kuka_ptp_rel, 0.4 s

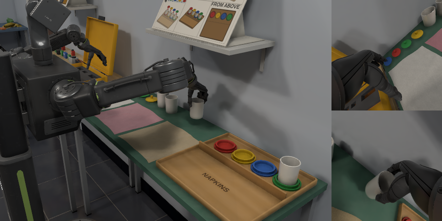R joints 110 37 -115 94 71 -56 65, 620 -158 111, 0 0 -100, 100 0 0, 54, tips 13 7 105, 20 74 105, 5 74 105, -8 34 48, -18 34 43. L joints 134 98 -112 124 81 -79 27, 415 404 182, 0 0 -100, -100 0 0, 81, tips 13 10 103, 18 -89 104, 3 -90 105, -11 -90 102, -24 -88 86. Torso joints 608. Base. Camera -225 -1116 645, 53 74 -41, 81 -58 0

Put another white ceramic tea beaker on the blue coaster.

R: PTP_REL {A1 1.52, A2 9.34, A3 -1.95, A4 1.11, A5 1.86, A6 2.88, A7 -8.85}
R: GRIP(39.4)
L: PTP_REL {A1 -0.06, A2 0.02, A3 -0.07, A4 0.02, A5 -0.07, A6 0.10, A7 0.01}
